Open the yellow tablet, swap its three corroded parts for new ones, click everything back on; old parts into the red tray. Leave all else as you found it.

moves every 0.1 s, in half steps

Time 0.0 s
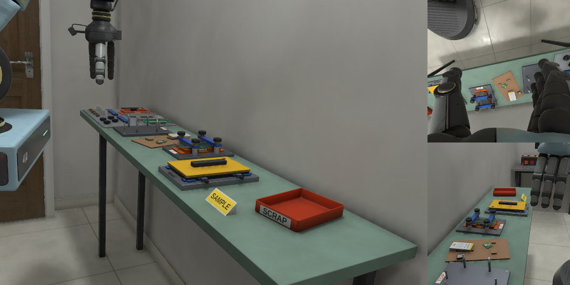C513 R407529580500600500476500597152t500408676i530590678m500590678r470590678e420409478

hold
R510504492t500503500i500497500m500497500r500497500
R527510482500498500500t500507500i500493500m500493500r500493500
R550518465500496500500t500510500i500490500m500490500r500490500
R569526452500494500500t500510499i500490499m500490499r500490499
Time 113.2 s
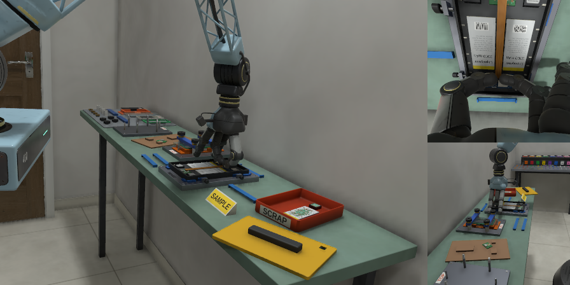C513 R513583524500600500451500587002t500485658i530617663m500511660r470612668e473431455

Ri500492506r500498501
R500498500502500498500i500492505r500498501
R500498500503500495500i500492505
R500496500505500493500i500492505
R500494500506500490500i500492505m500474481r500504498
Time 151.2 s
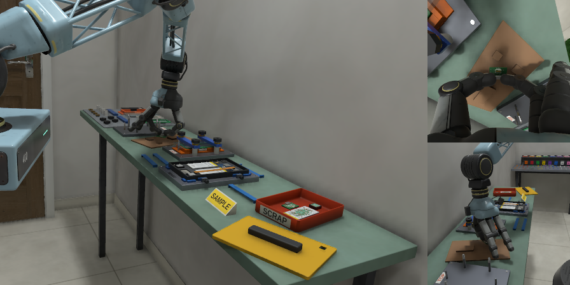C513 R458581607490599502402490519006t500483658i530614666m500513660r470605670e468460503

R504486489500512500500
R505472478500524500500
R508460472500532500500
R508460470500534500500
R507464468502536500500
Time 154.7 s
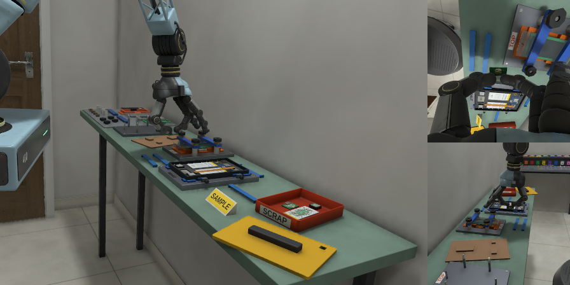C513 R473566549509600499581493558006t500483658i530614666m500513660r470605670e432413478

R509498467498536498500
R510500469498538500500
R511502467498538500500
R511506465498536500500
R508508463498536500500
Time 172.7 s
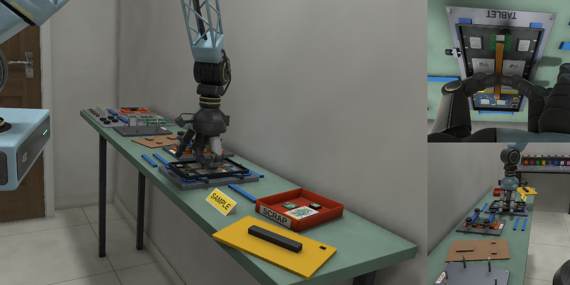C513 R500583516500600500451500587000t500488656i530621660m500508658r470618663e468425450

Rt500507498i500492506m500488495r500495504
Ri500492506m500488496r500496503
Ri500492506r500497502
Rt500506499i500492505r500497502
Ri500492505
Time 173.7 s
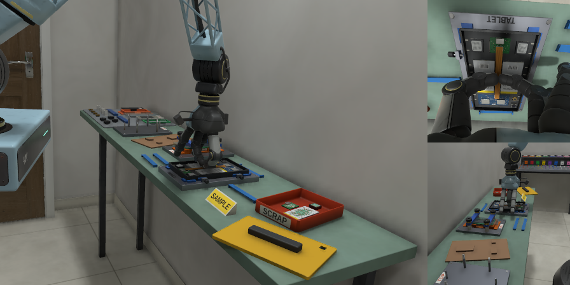C513 R499582516500600500451500587000t500488658i530620661m500508660r470619662e467424449

R451488472t500504498i500499501m500492496r500502498
R444496467t500507496i500492506m500488493r500494505
R453506473t500507496m500488493r500492507
R472512484i500492506r500492506
R488518492i500492505r500492506
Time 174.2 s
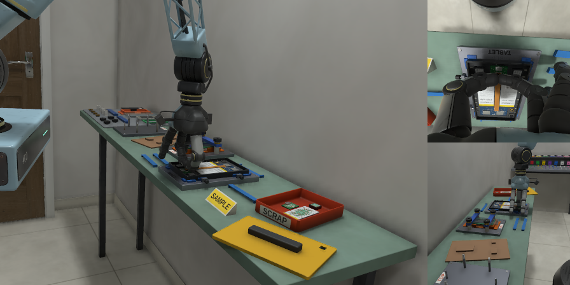C513 R487582509500600500451500587000t500489657i530613666m500507660r470612667e460418448

R495520497i500492505r500494504
R500514500t500503498i500492505m500494497r500494504
Rt500505498i500492505m500491496r500499500
Rt500506497i500492505m500489495r500502498
Ri500491504r500504497
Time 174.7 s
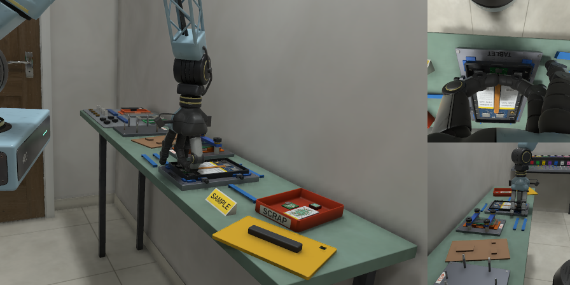C513 R487583509500600500451500587000t500489656i530601673m500507658r470602674e461419449

Ri500492504
hold
R500508500i500498501
R500496500t500502499i500507496m500495498
R500484500t500495500i500517491m500504500r500513492
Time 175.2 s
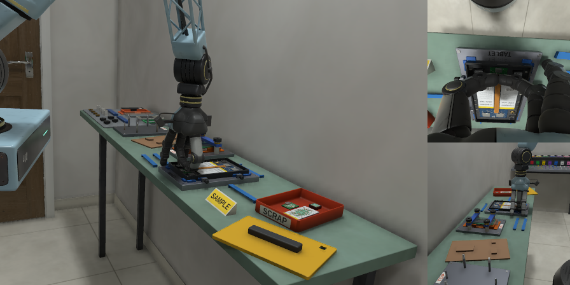C513 R487582509500600500451500587000t500488657i530598674m500507659r470602674e461419448

R500466500t500491501i500523486m500511501r500519487
R500456500t500492501i500519487m500511501r500517487
R500458498t500494501i500514489r500510492
R500466500r500506495
R500480500r500506495
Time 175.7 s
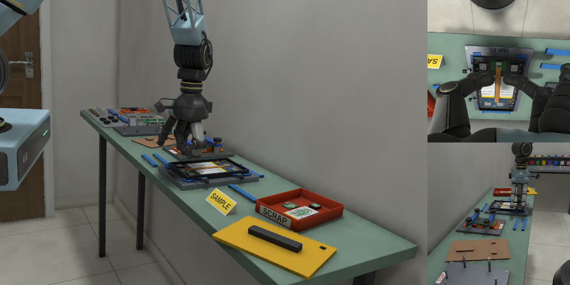C513 R487572509500600500451500587015t500480657i530623658m500518660r470617664e455414444

hold
Rr500505496
Rr500505496
Rr500505496
Rr500504496
Rt500500501r500502498
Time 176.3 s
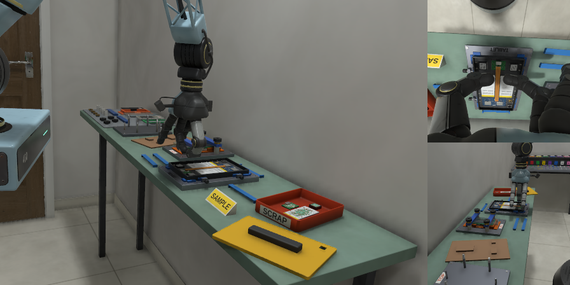C513 R487572509500600500451500587016t500479658i530624657m500519660r470623659e455414444

Rt500492509i500496504m500508508r500497502
Rt500473518i500485511m500530518r500490507
Rt500447520i500474518m500549519r500479514
Rt500441510i500472516m500555509r500476512
Rt500457501r500484507
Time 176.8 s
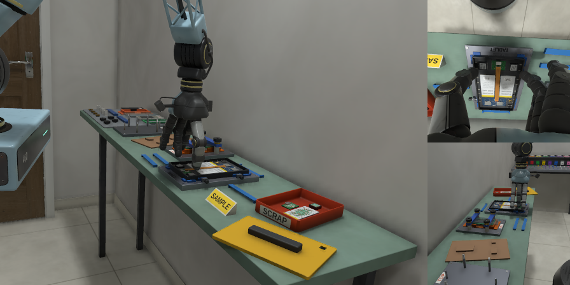C513 R487572509500600500451500587091t500443680i530605671m500558681r470602674e455414444

Rt500476496m500518498
Rt500489497m500511498
hold
R502500500500502500500t500499499i500497501m500500499r500498500
R507500505500508500500t500504499i500494501m500493500r500495500
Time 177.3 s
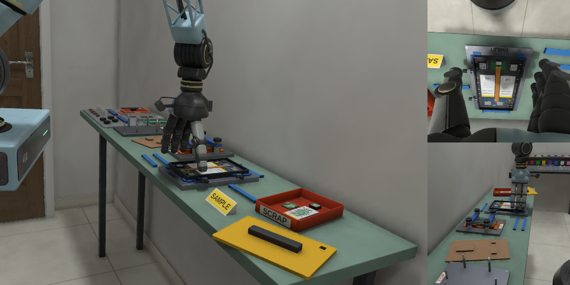C513 R487572509500600500452500587152t500409677i530591678m500589678r470590678e455414444

R514500507500516500500t500507500i500491501m500490500r500492500
R521500512500524500500t500509500i500490500m500490500r500491500e509508504
R525500513502530500500t500510499i500490499m500490499r500490499
R528502514500532500500t500509499i500490499m500490499r500490499
R526500515500530500500t500507499i500490499m500490499r500490499
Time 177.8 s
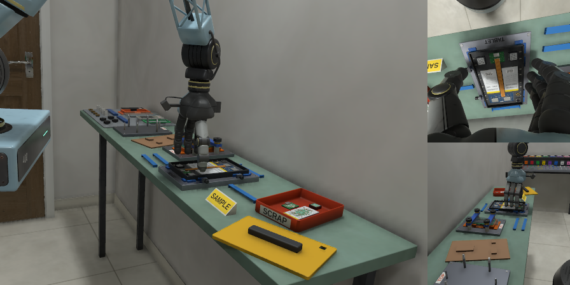C513 R492572512500600500472500596126t500422676i530574678m500572678r470574678e457416446

R526500517500530500500t500506500i500490500m500490500r500490500
R528500514500532500500t500507500i500490500m500490500r500490500
R526502515500530500500t500508499i500489500m500489500r500489500
R526502515500530498500t500509499i500489500m500489500r500489500
R526500515500530498500t500509499i500489500m500489500r500489500
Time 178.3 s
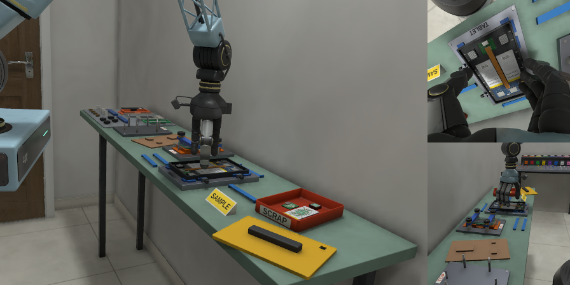C513 R499573516500600500500500600099t500433676i530558678m500556678r470558678e459418451

R528498514502530500500t500509500i500489500m500489500r500489500
R528500514502532500500t500510500i500489500m500489500r500489500
R528500514500532500500t500510500i500489500m500488500r500488500
R524502517500530500500t500510500i500489500m500488500r500488500
R526502515500530498500t500510500i500488500m500488500r500488500
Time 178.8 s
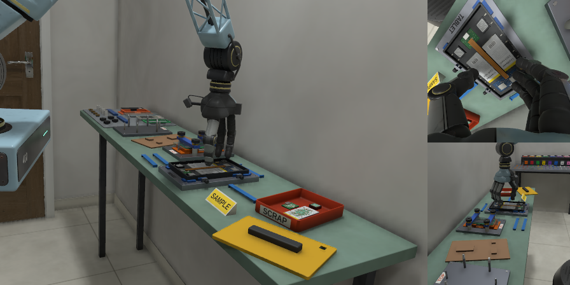C513 R506573520499600500529500596069t500446676i530541678m500538678r470541678e460421455

R527500512500530498500t500511500i500488500m500489500r500489500
R526500515500530500500t500512500i500488500m500489500r500489500
R526500515500530500500t500512500i500489500m500489500r500489500
R526500515500530500500t500512500i500489500m500488500r500489500
R526500517502532500500t500512500i500489500m500490500r500489500
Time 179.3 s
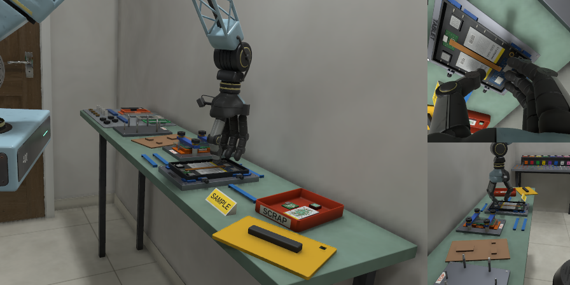C513 R514573524499600500555501584036t500462676i530524678m500521678r470524678e462423460

R528502514500532500500t500512500i500495500m500495500r500496500
R526500515500530498500t500512500i500495500m500497500r500495500
R523500513500530498500t500512500i500496500r500496500
R521500512502530500500t500508500i500499500m500499500r500500501
R523500509500530500500t500502499i500497499m500497499r500498499
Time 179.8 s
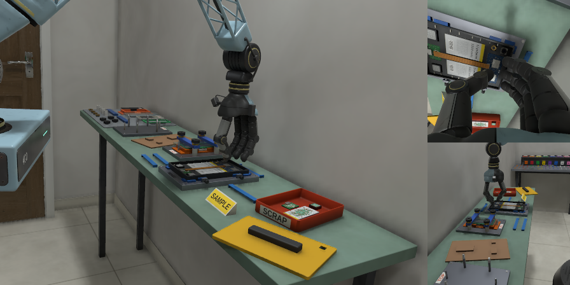C513 R520573527500600500575500567014t500477676i530516678m500515678r470516678e463426465

R528504514500526500500t500501500i500499500m500499500r500499500
R536508523500520500500t500503500r500498500
R549518528500514498500t500502500r500499500
R558524532500510498500t500506498i500497499m500497499r500497499
R549524528500506500500t500502500i500499500m500501500r500499500
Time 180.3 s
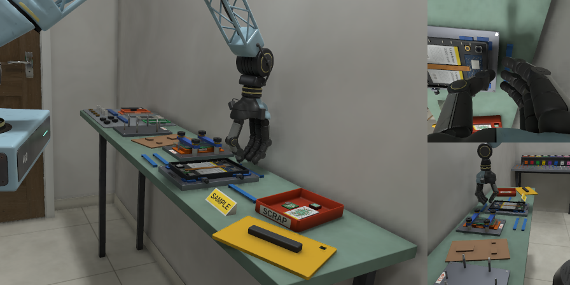C513 R531577534500600499587501550008t500482675i530514678m500514678r470514678e468434472

R535518519t500501500i500499500m500499500
R516506509502502498500t500504499i500498499m500498499r500498499
Rt500500501i500501500m500501500r500501500
R498500500t500500501
Rm500502501
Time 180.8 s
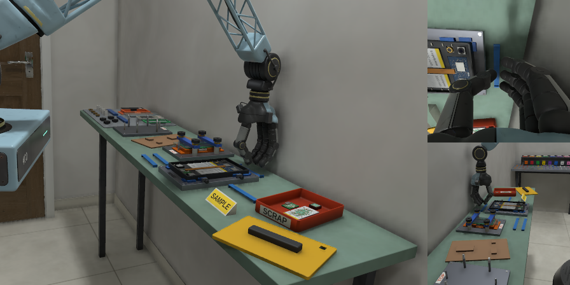C513 R536579536500600500587500548006t500484675i530513678m500513677r470514678e471438474

hold
hold
hold
R501512496500496500500
R503524493500494500500
R503526493
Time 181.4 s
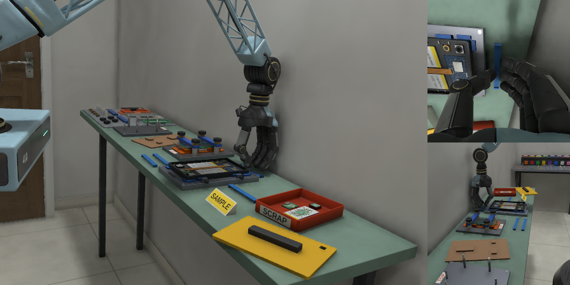C513 R536581536500600500586500550008t500483676i530514678m500515678r470514678e472439474

R502518498500498500500
R500508498
hold
hold
Rt500502500i500499500m500498500r500499500
Rt500505500i500496500m500495500r500496500
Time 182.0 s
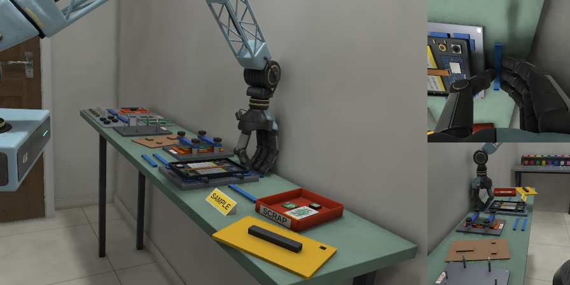C513 R536584535500600500586500551008t500483676i530514678m500514678r470514678e473440474

Rm500495500
Rt500505500i500496500m500495500r500496500
Rt500505500i500496500m500496500r500496500
Rt500501500i500501500m500499500r500501500
Rt500503499i500499500m500497499r500499500
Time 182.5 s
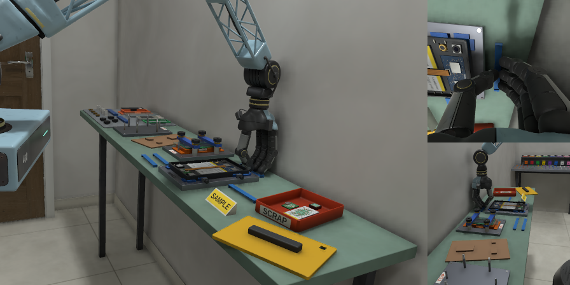C513 R536584535500600500586500551000t500489676i530509678m500510679r470510678e473440474

Rt500504499i500499500m500496499r500499500
hold
Rt500503499
Rt500503499i500499500r500499500
R500498500
R500496500m500495498
R500490500t500504498
R500486500
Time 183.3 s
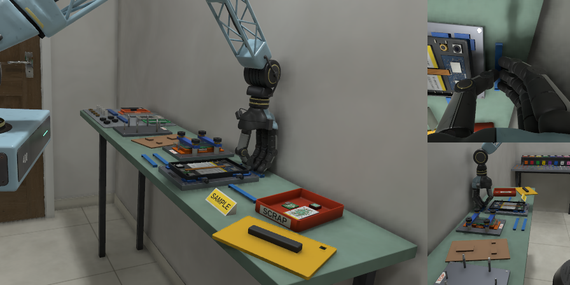C513 R536583535500600500586500551000t500490676i530508678m500509679r470508678e473440474

R500482500i500499500r500499500
R500484500
R500490500
Rt500503499m500496499
hold
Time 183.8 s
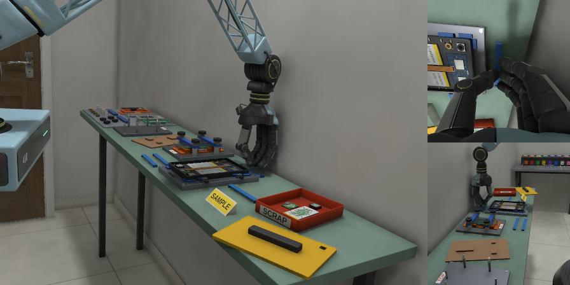C513 R536580535500600500586500551000t500490676i530507678m500509679r470507678e472438473

Rt500502499
hold
Rm500497499
Rm500497499
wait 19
R500494500t500501499m500498499
R500490500t500498499i500503500m500502499r500503500
Rt500494499i500506500m500505499r500506500
Rt500493499i500507500m500506499r500507500
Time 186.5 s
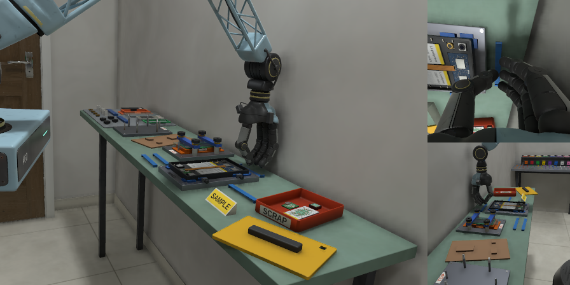C513 R536579535500600500586500551002t500486675i530510678m500512678r470511678e471438473

Rt500494500
R500498500
Rt500499500
hold
Rt500501500m500499500
Rt500501501
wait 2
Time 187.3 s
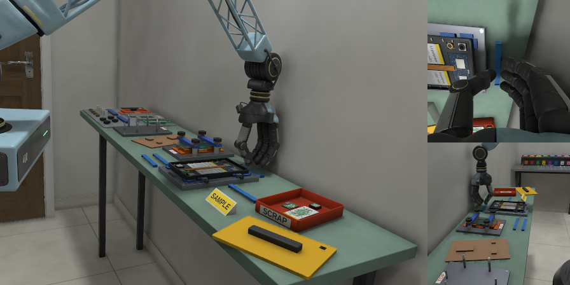C513 R536579535500600500586500551008t500483676i530514678m500515678r470514678e471438473

R500514500
R500528500500498500500
R500530500
R500520500
R500508500
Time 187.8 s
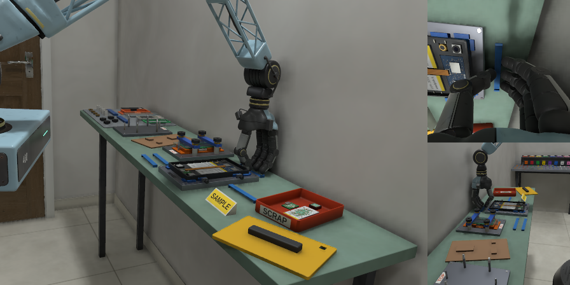C513 R536584535500600500586500552008t500483676i530514678m500515678r470514678e473440474

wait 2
Rt500504500i500497500m500497500r500497500
Rt500506500i500496500m500495500r500496500
Ri500496500m500495500r500496500
Rt500506500i500495500m500495500r500495500
Ri500496500m500496500r500496500
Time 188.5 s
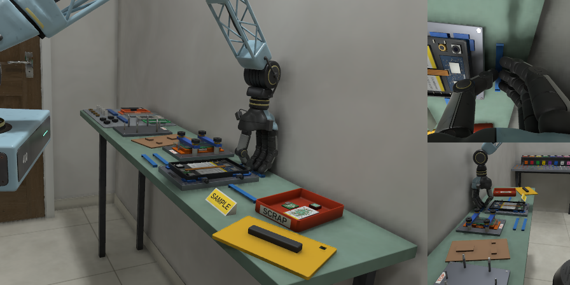C513 R536584535500600500586500552000t500488676i530510678m500510678r470511678e473441474

Rt500510496i500496499m500495498r500496499
Rt500522488i500489495m500488494r500490495
Rt500532480i500484492m500481491r500484492
Rt500532479i500484492m500480491r500484492
hold
hold
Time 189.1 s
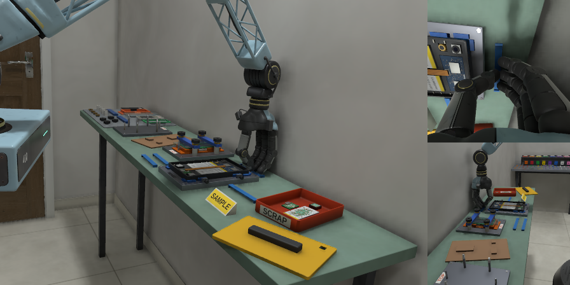C513 R536584535500600500585500552000t500492675i530507677m500509678r470507677e473441474

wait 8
R500498500
R500494500
R500488500
R500484500
R502482500
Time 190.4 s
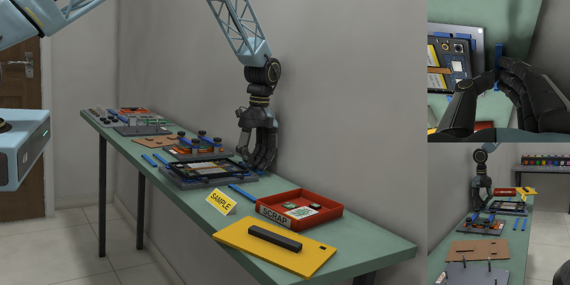C513 R536582535500600500586500552000t500492675i530507677m500509678r470507677e472439474

R502486500
hold
hold
hold
R498494500t500528482i500486493m500483492r500486493
R498488500t500515491i500494496m500492495r500495496
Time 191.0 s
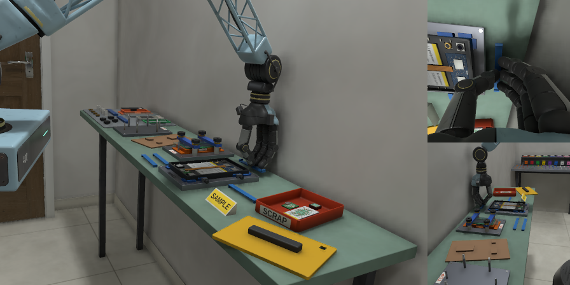C513 R537580535500600500586500552000t500492675i530507677m500509678r470507677e472439473

Rt500498499i500504500m500502499r500504500
R500496498t500491501i500508501m500505500r500507501
Ri500508501r500508502
Ri500505501r500505501
R500500500t500497500
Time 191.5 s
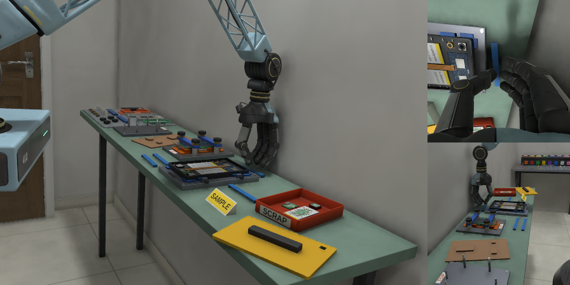C513 R536579535500600500586500552007t500484676i530515678m500514678r470515678e471438473

hold
hold
hold
R498504500500494500500
R498508498500488500500
R496514499500486500500
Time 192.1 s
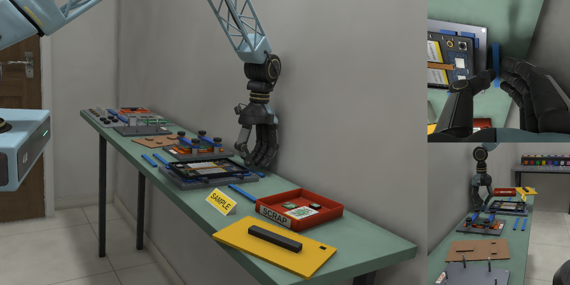C513 R536580535500600500583500555008t500483676i530515678m500515678r470515678e472438473

R496520499500488500500
R498520498500492500500
R500514500
R500506500
hold
Rt500501500i500498500m500498500r500498500
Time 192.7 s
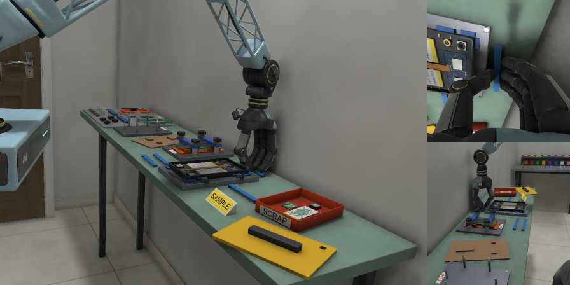C513 R536583535500600500580500561008t500483675i530515678m500515678r470515678e473440473

Rt500504500i500495500m500495500r500495500
Ri500495500
Rt500504501i500494500m500495500r500495500
Rt500504501i500499500m500499500r500495500
Rt500505500r500499500
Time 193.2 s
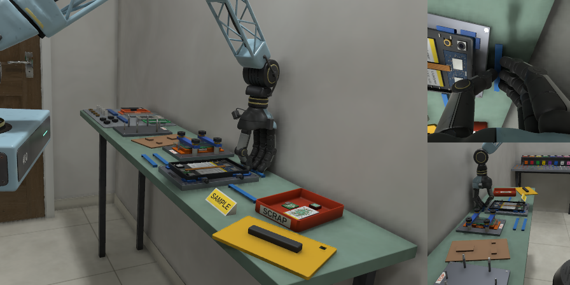C513 R536583535500600500580500561001t500486677i530511679m500510679r470510679e473440473

Rt500506497i500495498m500496498r500497498
Ri500495498r500497498
Rt500506498i500494499m500495499r500496499
Rt500504498i500496499
Rt500505499m500495499r500498500
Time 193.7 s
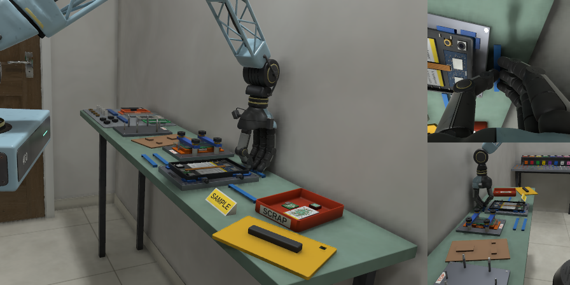C513 R536583536500600500580500561000t500490675i530505677m500509678r470506677e473440473

Rt500505498i500498499r500498499
Rt500506497m500494498
Rt500507497i500498499r500497499
Ri500497499
Rt500508497m500493498r500496499
R500502498t500509496m500493497
R500496498i500496498r500496498e504498491
R500488498t500510495m500492497r500496498
R500482500t500511495r500496498
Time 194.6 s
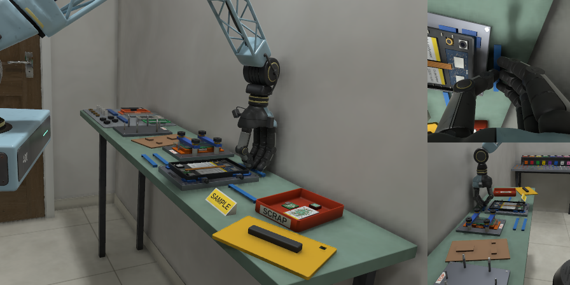C513 R536581535500600500580500560000t500490675i530505677m500509678r470505677e473439472

R498482502t500512494i500495498m500492497
R500490500t500513494r500495498
Ri500494497m500491496
Rt500514493r500494497
Rt500515493i500493497m500490496
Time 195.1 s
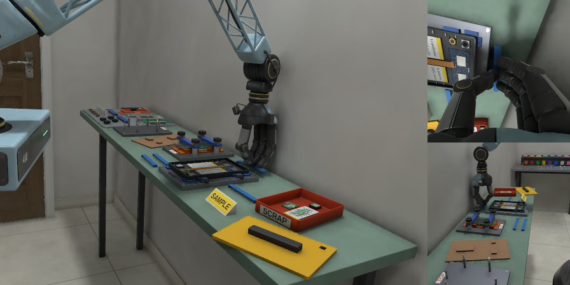C513 R536580535500600500580500560000t500490675i530505677m500508678r470505677e473438471

Rt500515492
Rt500516492r500493497
R498496500t500517491i500492496m500489495
R493484497500504500500
R482468494500508500500t500518490i500491496r500492496
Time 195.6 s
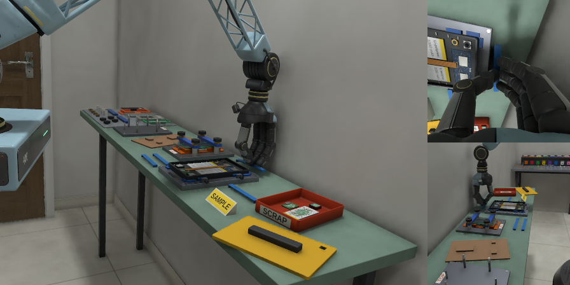C513 R535579535500600500580500560000t500490675i530505677m500508678r470505677e472437471

R464462483500516500500t500519490m500488495
R446464477500524500500r500491496
R435478473500530502500t500520489i500490495
R431490474500534502500t500521489m500487494r500490495
R428498471500536500500t500521488i500489495
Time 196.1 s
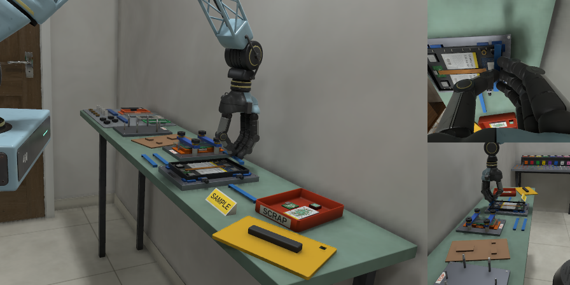C513 R519572529500600500593500537000t500490675i530505677m500508678r470505677e461426468

R424498470500534500500t500522488m500486494
R424498470500534500500r500489495
R426500469498536502500t500523487i500488495
R424500470498536502500t500524486i500488494m500485493r500488494
R424498470500534500500t500525486i500487494
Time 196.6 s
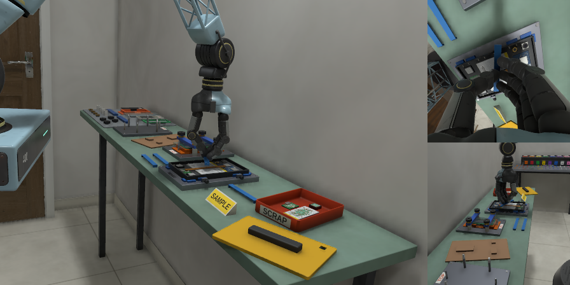C513 R501572522500600500600500508000t500490675i530505678m500508678r470505677e447416468

R426498471500534500500t500525485i500487493
R433502474498534502500t500526485m500484493r500487494
R446510479498528502500i500486493
R460514484500518500500t500527484r500487493
R477518491500508500500t500528483m500483492r500486493
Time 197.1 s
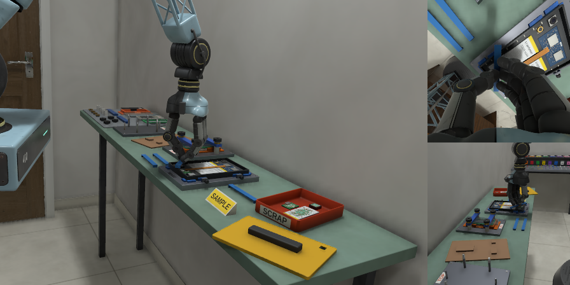C513 R485573516500600500598500482000t500490675i530505678m500508678r470505677e436410467

R491518496
R500512500t500520488i500491495m500489494r500492495
Rt500505496i500501498m500499498r500501498
Rt500494500i500508500m500506500r500508500
Rt500493501i500509501r500509501
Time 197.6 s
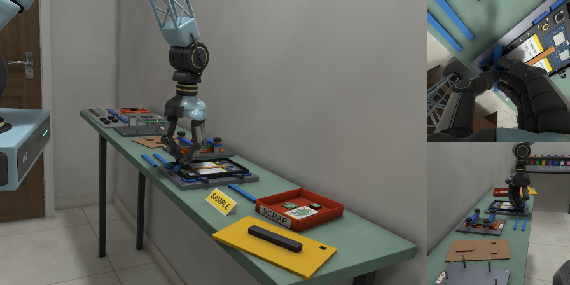C513 R483576515500600500598500481000t500490674i530507676m500511678r470508676e437411469

Ri500508502r500508502
Rm500502500r500503501
Rt500498501i500501500m500501500
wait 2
R500502500
R502504500t500502500i500499500m500499500r500499500
Rt500505500i500496500m500496500r500495500
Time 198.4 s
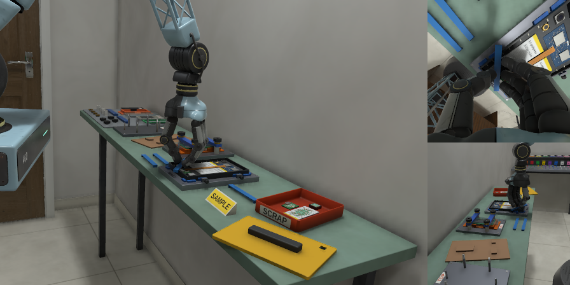C513 R483576515500600500598500481007t500483676i530514678m500514678r470515678e438411469

Rt500505500
Rt500505500i500495500m500495500r500495500
Rt500505500i500495500m500495500r500495500
Rt500504498i500499499m500499499r500498499
Rt500508497i500497499m500496499r500496499
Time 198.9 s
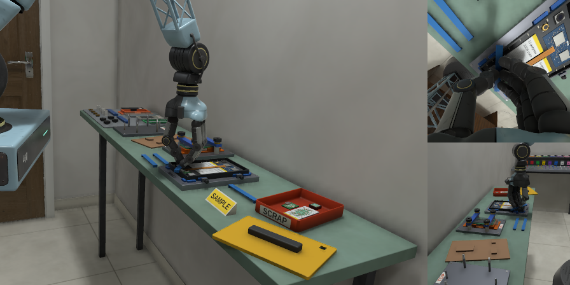C513 R484576515500600500598500481000t500489676i530508678m500510678r470508678e438412469

Rt500510496i500496498m500494498r500496498
Rt500521490i500490496m500487495r500490496
Rt500531481i500484493m500481491r500484492
Rt500532479i500484492m500480490
R500498500r500483492
